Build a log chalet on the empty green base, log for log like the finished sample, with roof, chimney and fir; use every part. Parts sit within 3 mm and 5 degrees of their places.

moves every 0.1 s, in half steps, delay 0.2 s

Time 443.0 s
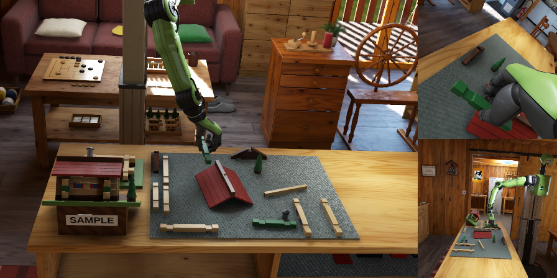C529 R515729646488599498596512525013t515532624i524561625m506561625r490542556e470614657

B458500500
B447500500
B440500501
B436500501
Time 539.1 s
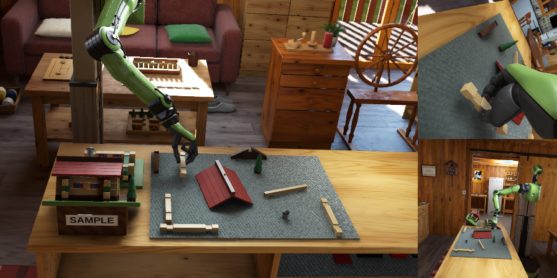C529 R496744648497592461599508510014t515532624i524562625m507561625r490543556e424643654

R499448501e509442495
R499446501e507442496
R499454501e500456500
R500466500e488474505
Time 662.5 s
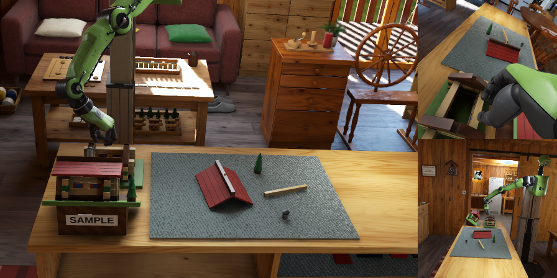C529 R427718628490598518599511496021t515529624i523565625m506565625r490540566e431629671

B517500500
R504500502 B527500500
B536500500
B545500500
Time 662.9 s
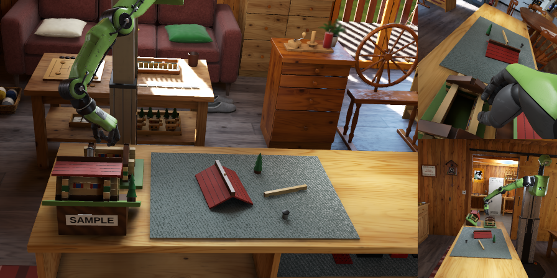C529 R431718628490598518599510496021t515529624i523565625m506565625r490540566e434629671

B552500500
B558500500
B563500500
B567500500
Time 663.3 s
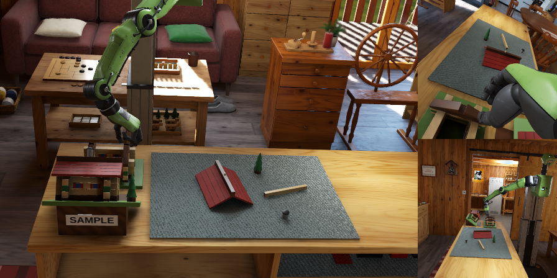C529 R451718630490598518599510496021t515529624i523565625m506565625r490540566e452630673

B570500500
B572500501
R500500500 B572500501
B571500500
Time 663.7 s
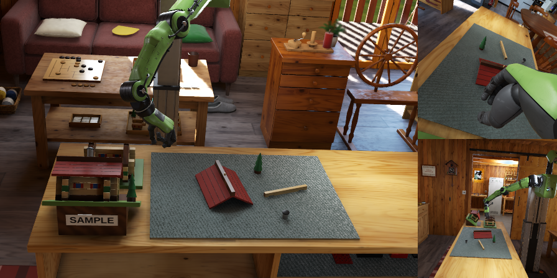C529 R479718633490598518599511496021t515529624i523565625m506565625r490540566e480629675

B569500500
B565500500
B560500500
B553500500
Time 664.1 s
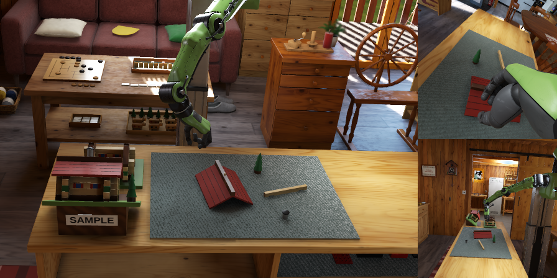C529 R509718635490598517599511497021t515529624i523565625m506565625r490540566e509629678

B547500500
B539500500
B531500500
B522500500
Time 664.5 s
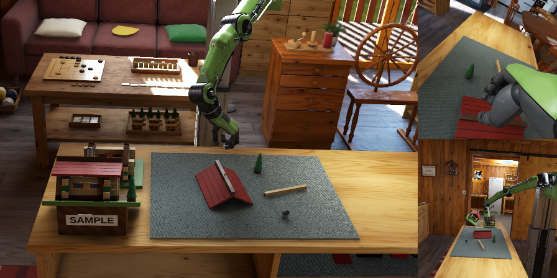C529 R529718637490598517599511497021t515529624i523565625m506565625r490540566e532629680

B512500500
hold
hold
hold
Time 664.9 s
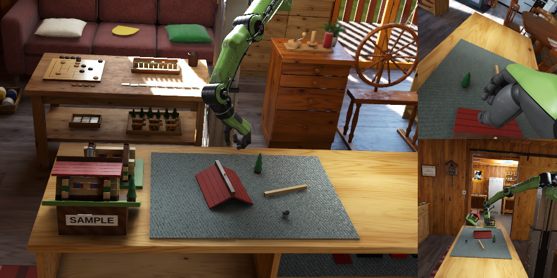C529 R539718638490598517599511497021t515529624i523565625m506565625r490540566e542629681

hold
hold
R515512492498508504500
R528528480497516508500
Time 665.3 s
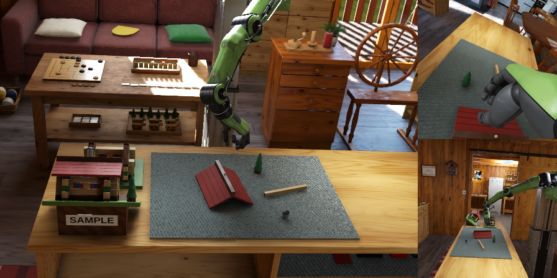C529 R538718638490598517599511497021t515529624i523565625m506565625r490540566e542629681

R548546470494526514500
R567558464489536518500
R583562460486546518500
R592558462482552516500
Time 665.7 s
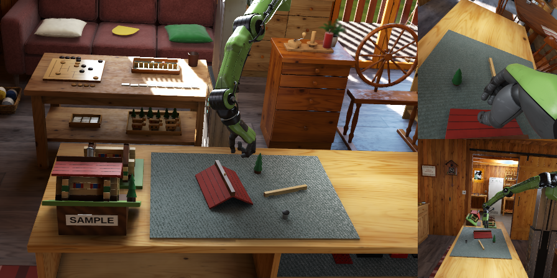C529 R545725634485598516597518482021t515529624i523565625m506565625r490540566e544629680

R595550468480554513500
R596540475476556509500
R594530482473558503500
R591518490473556497500
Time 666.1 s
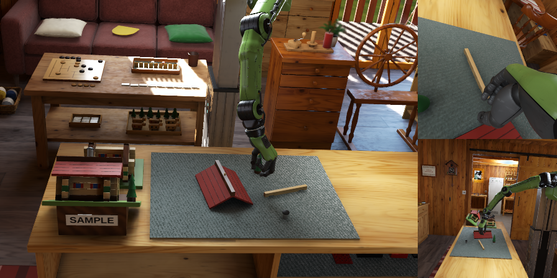C529 R562735627480597512584524450021t515529624i523565625m506565625r490540566e549627676

R584510497472554493500
R571506501475550490500
R547510504481536491500
R525514504489524494500
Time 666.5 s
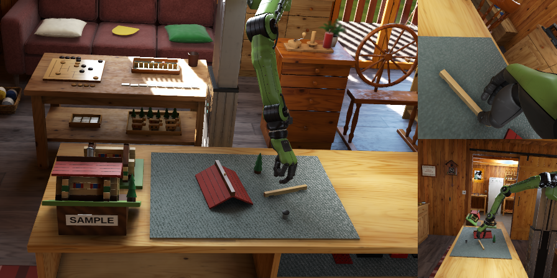C529 R583740625484599500552509415021t515529624i523565625m506565625r490540566e554626674

R511512503496512496500
hold
hold
hold
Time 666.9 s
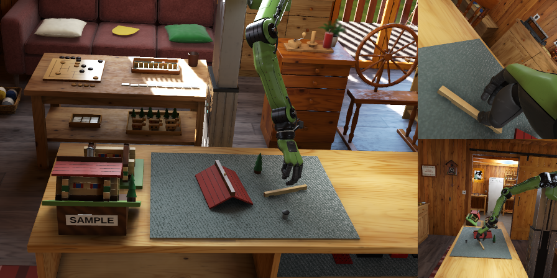C529 R588742625489599496539500408021t515529624i523565625m506565625r490540566e555631676

R500516500
R500532500
R500540500
R501538499
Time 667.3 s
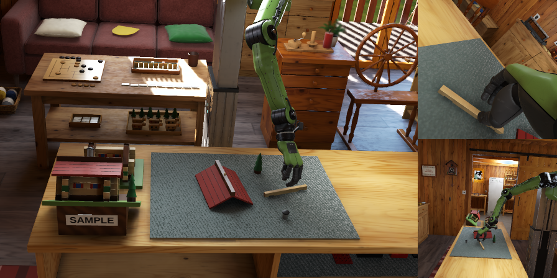C529 R588743625489599495539500408021t515529624i523565625m506565625r490540566e555633677

R501532499
R500522500t500504500i500497500m500496500
R500510500t500505500i500496500m500495500
R500504500500500500500t500505500i500496500m500495500
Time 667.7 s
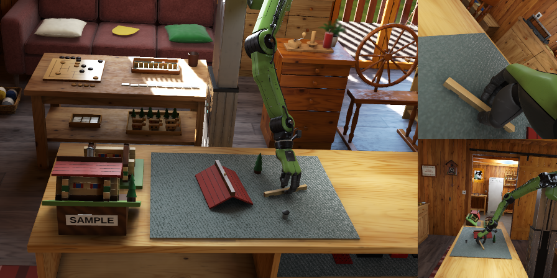C529 R588752625489599495539500408021t515529624i523565625m506565625r490540566e556643683

Rt500505500i500496500m500495500
Rt500504500i500496500m500495500
Rt499500500i500496500m500499500
Ri500495500
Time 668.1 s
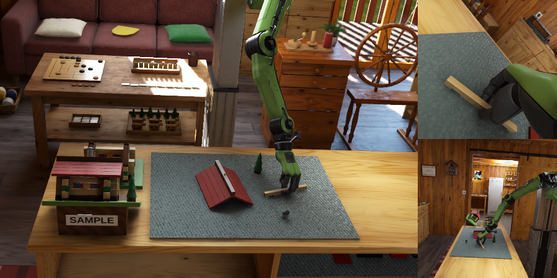C529 R588753625489599495539500408010t515534625i524560625m506559626r490540566e557645684

Rt500506498i500499499m500497498
Rt501512497i499498499m500495498r500500498
Rt502516495i499497498m499493497r500500497
R500496500i499495498
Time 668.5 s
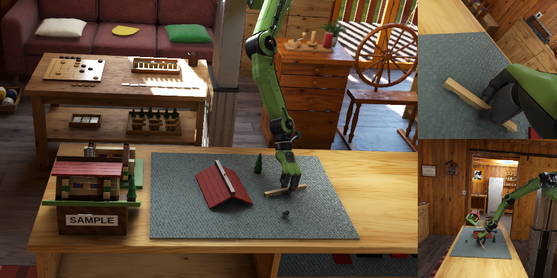C529 R588753625489599495539500408009t515534625i524558625m506558625r490541566e557645684

R500484500i499494498m499492497r500500497
R501470499t501512496r500500497
R506458500499498501500
R517452501497496503500m500493497r500500497
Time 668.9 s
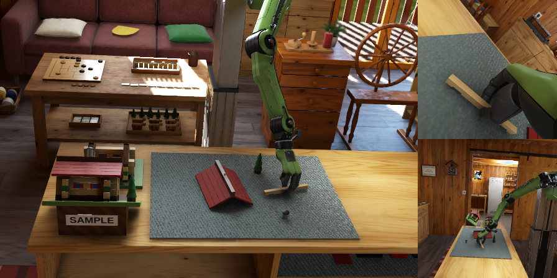C529 R588751625489599495539500408007t515536624i524559625m506558625r490541563e556644683

R544460506493498501500
R573472515489500499500
R598480522486504499500r500501497
R613480527485508498500
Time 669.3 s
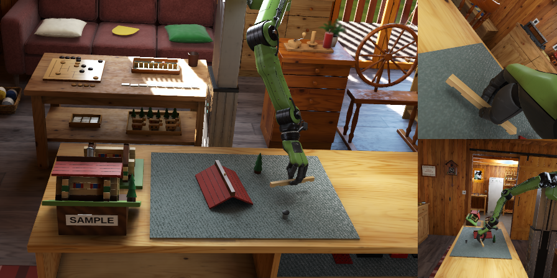C529 R594742626488599492540497409007t516536624i523559625m506558625r490541559e556634677

R619478533486512496500
R619472536487514498500r500501499
R616466541490514498500
R611458545493516498500
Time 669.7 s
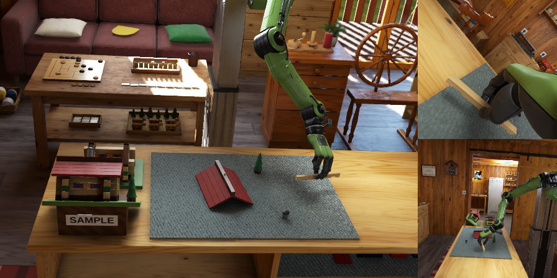C529 R618737631489598481534486407007t516536624i523559625m506558625r490542556e563640678

R607452549496516498500
R601448552499516501500
R588448550501514501500
R573452545504512502500
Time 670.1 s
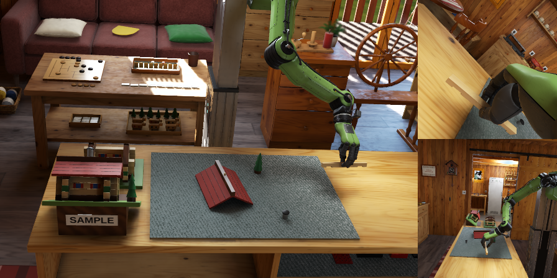C529 R641728641488597478523482405007t516536624i523559625m506558625r490542556e574649683

R552462537504508502500
R535472527503506500500
R518484514
hold
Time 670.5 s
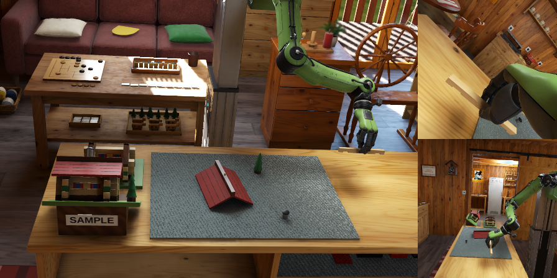C529 R655719649485597481516484403007t516536624i523559625m506558625r490542556e585655687

hold
hold
B499500500
B496500500
B490500500
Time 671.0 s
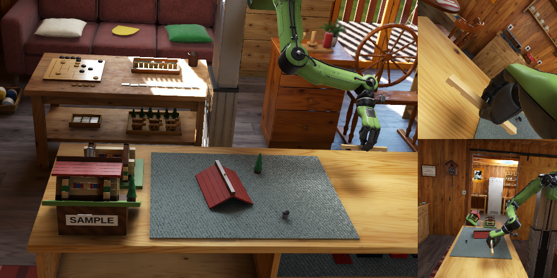C529 R656718651485597482515484402007t516536624i523559625m506558625r490542556e587655688

B485500500
B480500500
B475500500
B469500500
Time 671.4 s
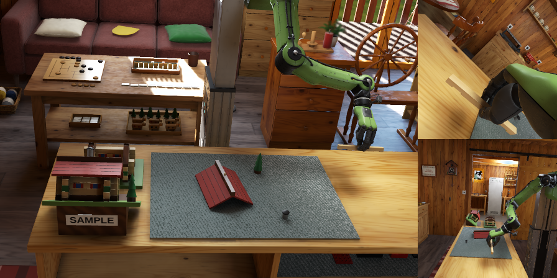C529 R652718650485597482515484402007t516536624i523559625m506558625r490542556e584655687

B465500500
B461500500
B456500500
B451500500
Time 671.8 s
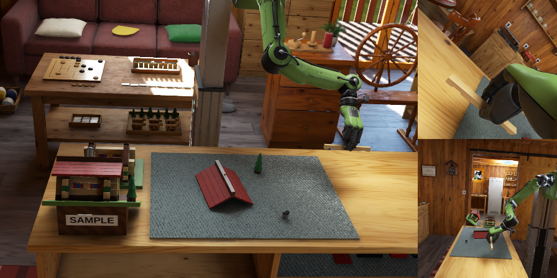C529 R639718649485597482515484402007t516536624i523559625m506558625r490542556e571655686

B448500500
Rt500512496r500501500 B444500500
B440500500
B437500500
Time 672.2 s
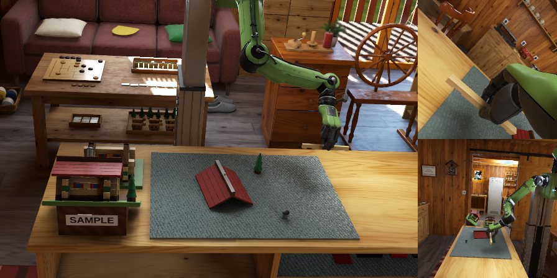C529 R618718647485597482515484402007t516536624i523559625m506558625r490542556e552655684

B435500501
B431500501
B429500500
B427500500
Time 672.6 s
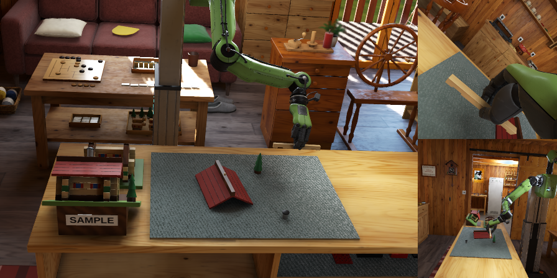C529 R591718644485597482515484402007t515536624i523559625m506558625r490543556e526655682

B426500500
B424500500
R501500501 B423500500
B423500501
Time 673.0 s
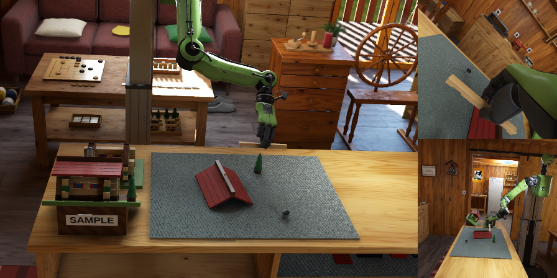C529 R561718641485597482515484402007t515536624i523559625m506558625r490543556e496655679

B422500501
B422500500
B423500500
B424500500
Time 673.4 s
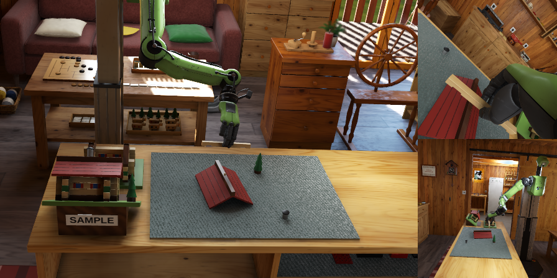C529 R528718639485597482515484402007t515536624i523559625m506558625r490543556e463655676

B425500500
B426500500
B428500500
B430500501
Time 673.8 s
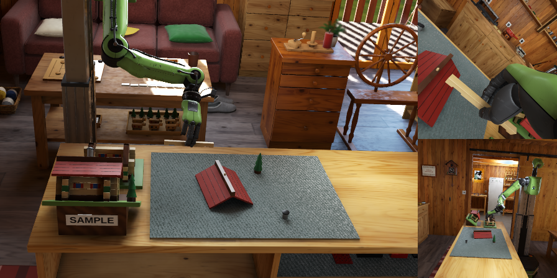C529 R497718635485597482515484402007t515536624i523559625m506558625r490543556e431655673

B434500501
B437500500
B439500500
B442500500
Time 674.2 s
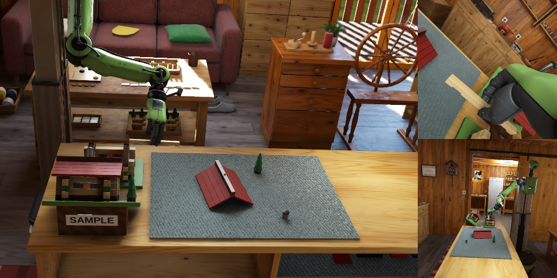C529 R468718633485597482516484402007t515536624i523559625m506558625r490543556e402655670

B446500500
B450500500
B454500500
B459500500
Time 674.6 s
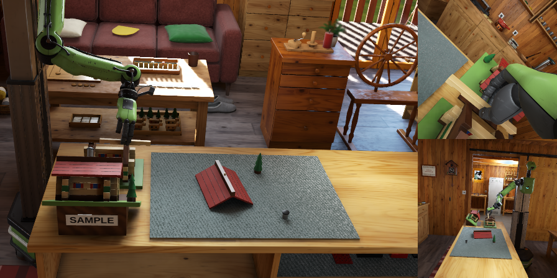C529 R447718631485597482516484402007t515536624i523559625m506558625r490543556e378655668

B463500500
B468500500
B473500500
B478500500
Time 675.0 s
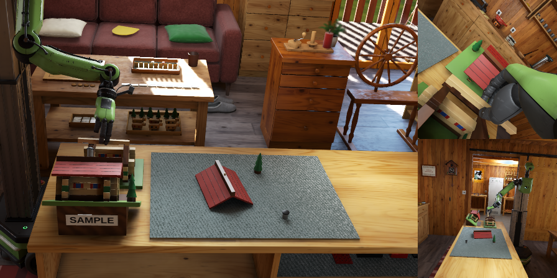C529 R427718629485597482516484402007t515536624i523559625m506558625r490543556e360655666

B483500500
B488500500
B494500500
hold
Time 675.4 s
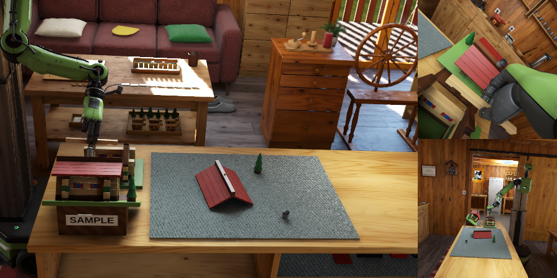C529 R419718628485597482516484402007t515536624i523559625m506558625r490543556e350655665

hold
R517500509503500500500
R530498521507502499500t499511496m500492496
R549494536511502501500
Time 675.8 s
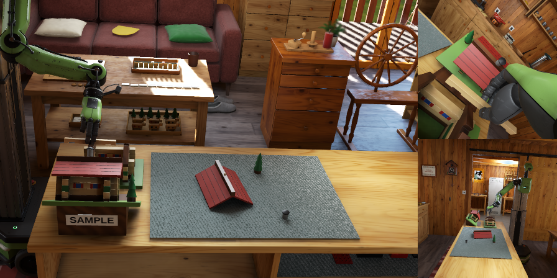C529 R418718628485597482516485402007t515536624i523559625m506558625r490543556e348655665

R560496543514502501500
R552506537513500499500
R533520524511500498500
R514526512
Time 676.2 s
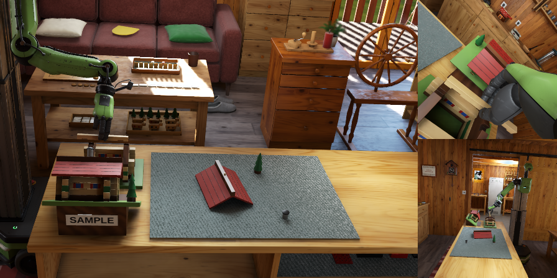C529 R429717636485598491514493401007t515535624i523558625m507557625r490543556e357659670

R503526503504500499500
R500516500
R500506500
hold
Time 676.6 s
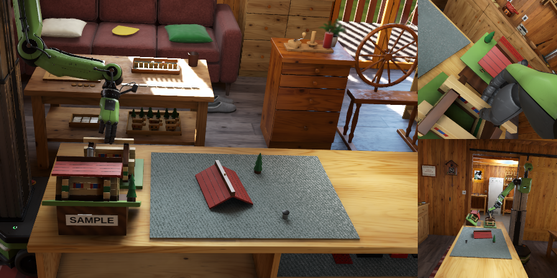C529 R431722638486599496514498401007t515535624i523558625m507557625r490543556e361661674

hold
R500500500499500499500t500513496m499493497
R500500500500504497500
R500500500499506496500
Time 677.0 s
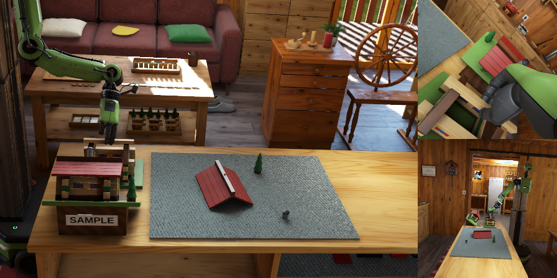C529 R431723638486599496514498401007t515535624i523558625m507557625r490543556e361661674

R500502500
R499506501
R500508500501500499500
R500510500
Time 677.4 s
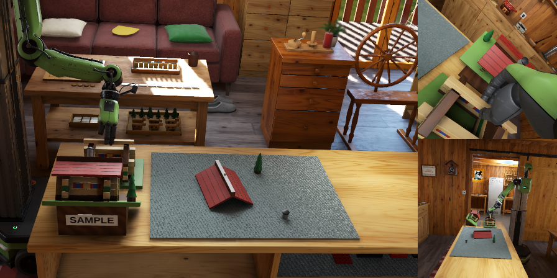C529 R431723638488599496512497401007t515535624i523558625m507557625r490543556e361661674

hold
hold
hold
R500500500500502500500t501512496
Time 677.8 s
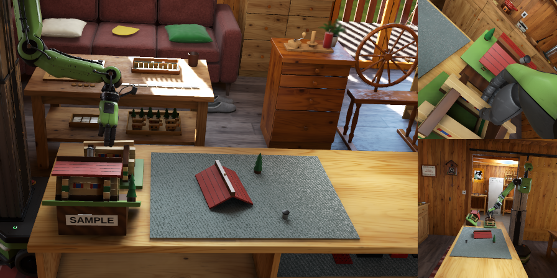C529 R431725638489599497512498401007t515535624i523558625m507557625r490543556e361662674

hold
R500500500
hold
hold
R499500499500502500500
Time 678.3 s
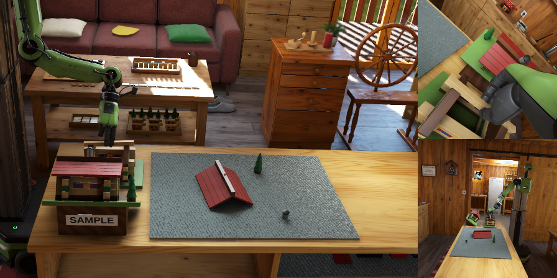C529 R431725638489599497511498401007t515535624i523558625m507557625r490543556e361662674

hold
R501498499
hold
hold
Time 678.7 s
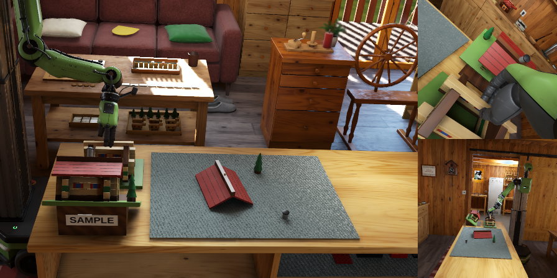C529 R431725638489599497510498401007t515535624i523558625m507557625r490543556e361662674

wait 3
R499500501501500501500
R499502501501500504500
R500504503
R500506500
R500508500
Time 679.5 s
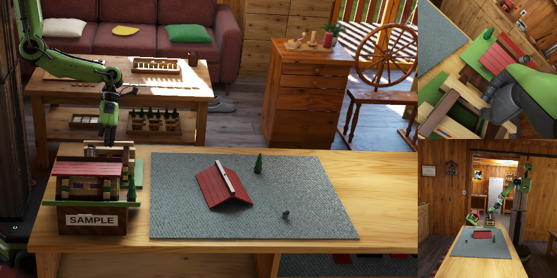C529 R431725638487599497510499401007t515535624i523558625m507557625r490543556e362662675

R500508500501500499500
R501508501t502512497m499492496
R500508500
R500506500
